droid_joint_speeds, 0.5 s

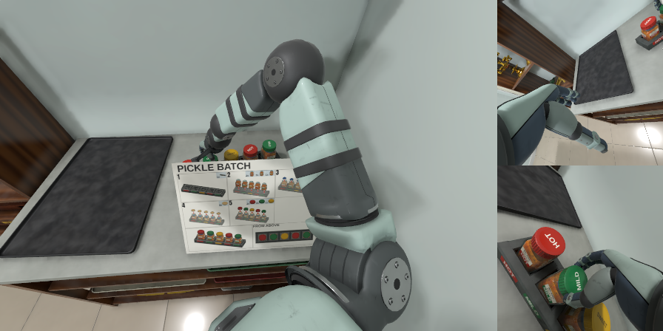R joints 132 16 11 100 16 6 -9, 590 -239 116, 0 0 -100, 100 -10 0, 48, tips 8 10 104, 22 68 105, 8 72 105, -9 36 47. L joints 170 54 55 138 73 -17 -11, 380 230 321, 0 0 -100, -100 0 0, 81, tips 13 10 103, 18 -89 104, 3 -89 105, -11 -90 102. Torso joints 711. Base. Head -39 49. Camera 117 -47 642, 51 -41 -75, -63 -78 0

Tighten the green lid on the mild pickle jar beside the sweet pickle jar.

[0.03, 0.12, -0.09, -0.02, -0.33, -0.10, -0.49, 0.59, 0.005, 0.000, -0.002, 0.000, 0.000, 0.000, -0.002, -0.001, -0.002, 0.000, 0.000, 0.000, 0.00, 0.01, 0.00, 0.00, 0.00, 0.00, 0.00, 0.00, 0.000, 0.000, 0.000, 0.000, 0.000, 0.000, 0.000, 0.000, 0.000, 0.000, 0.000, 0.000, 0.000, 0.000, 0.000, 0.000, 0.00, 0.00]
